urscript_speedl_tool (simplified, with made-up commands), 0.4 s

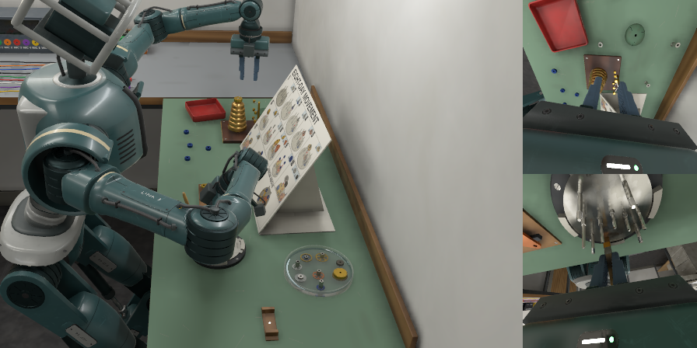R -103 879 1101, -56 83 -5, 10 1 -99, 10. L 1 762 1706, 1 100 -1, 100 -1 -7, 30. Base. Camera 935, 3 55 84, 100 -5 0

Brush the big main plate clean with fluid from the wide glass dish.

right: speedl(in_tool([-0.001, 0.000, -0.001, 0.00, 0.00, 0.00]), a=5)
right: rq_move(255)
left: speedl(in_tool([0.000, 0.000, 0.000, 0.00, 0.00, 0.00]), a=5)
left: rq_move(186)
set_base([0.000, 0.000, 0.000])
